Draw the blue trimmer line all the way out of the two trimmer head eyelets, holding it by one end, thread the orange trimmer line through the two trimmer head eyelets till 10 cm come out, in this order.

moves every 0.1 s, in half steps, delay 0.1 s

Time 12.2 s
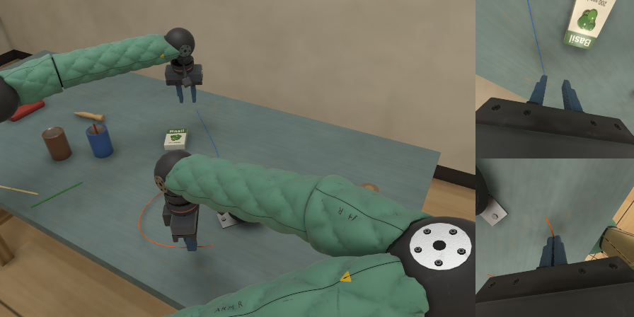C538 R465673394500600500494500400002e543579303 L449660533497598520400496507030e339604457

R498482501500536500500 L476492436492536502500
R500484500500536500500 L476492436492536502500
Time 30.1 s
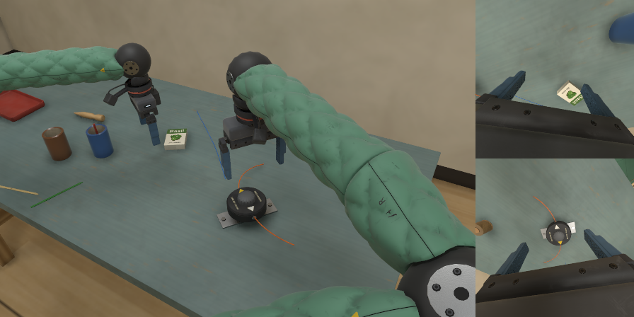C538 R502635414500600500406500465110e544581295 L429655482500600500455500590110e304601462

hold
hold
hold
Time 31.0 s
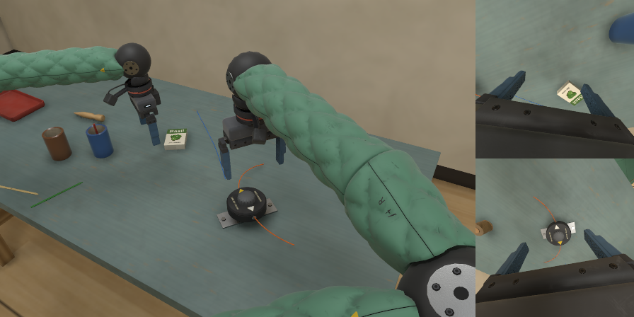C538 R502635414500600500406500465110e544581295 L429655482500600500455500590110e304601462

done
